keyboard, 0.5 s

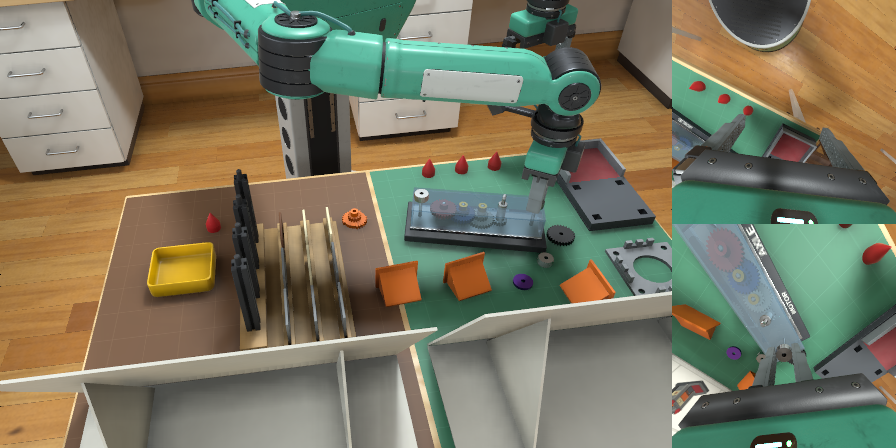R 295 595 679, 0 100 0, 48 0 88, 23. L 339 520 945, 0 100 0, 90 0 43, 110. Camera 673, -3 68 73, 100 5 0

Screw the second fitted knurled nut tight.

R> s1 e58 x22
